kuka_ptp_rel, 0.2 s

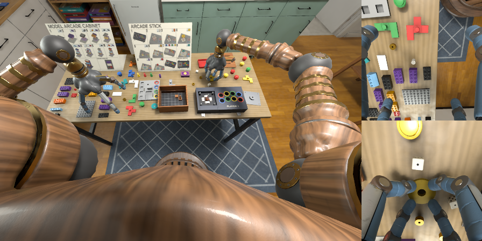R joints 29 80 -101 74 84 -77 -96, 783 -155 824, 0 0 -100, -79 61 0, 38, tips 0 -27 178, 30 -1 179, 0 31 179, -31 0 179. L joints 95 80 -89 135 83 -98 89, 415 454 969, 0 0 -100, -64 -77 0, 195, tips 0 110 179, 110 0 179, 0 -110 179, -110 0 179. Torso joints 298. Base. Camera 77 6 1522, 41 4 -91, 11 -99 0

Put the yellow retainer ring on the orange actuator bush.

R: PTP_REL {A1 -0.02, A2 0.12, A3 0.14, A4 -0.02, A5 0.07, A6 -0.16, A7 -0.03}
R: GRIP(23.5)
